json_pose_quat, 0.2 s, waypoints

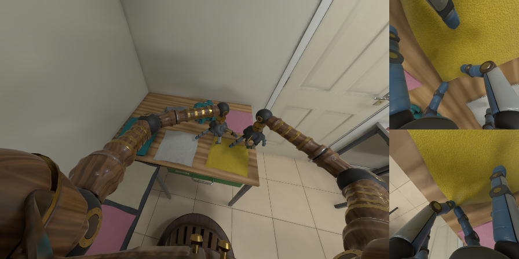R 687 -261 824, 0 0 -100, 97 24 0, 1, tips 0 -9 180, 122 0 175, 0 11 179, -115 0 177. L 718 -38 813, 0 0 -100, -97 -24 0, 50, tips 0 35 179, 146 0 157, 0 -35 179, -146 0 157. Base. Head 11 49. Camera 115 12 1593, 64 12 -76, 18 -98 0
{"right": {"position": [0.687, -0.261, 0.824], "rotation": [0.001, -0.618, -0.786, 0.000], "gripper": 0.001, "thumb": [0.000, -0.009, 0.180], "index": [0.122, 0.000, 0.175], "middle": [0.000, 0.011, 0.179], "ring": [-0.115, 0.000, 0.177]}, "left": {"position": [0.718, -0.038, 0.813], "rotation": [0.000, -0.787, 0.617, 0.002], "gripper": 0.050, "thumb": [0.000, 0.035, 0.179], "index": [0.146, 0.000, 0.157], "middle": [0.000, -0.035, 0.179], "ring": [-0.146, 0.000, 0.157]}, "base": [0.000, 0.000, 0.000], "head": [0.184, 0.855]}

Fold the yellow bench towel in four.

{"right": {"gripper": 0.000, "thumb": [0.000, 0.017, 0.163], "index": [0.129, 0.000, 0.171], "middle": [0.000, -0.023, 0.156], "ring": [-0.116, 0.000, 0.177]}, "left": {"position": [0.718, -0.038, 0.809], "index": [0.147, 0.000, 0.157], "ring": [-0.146, 0.000, 0.158]}}
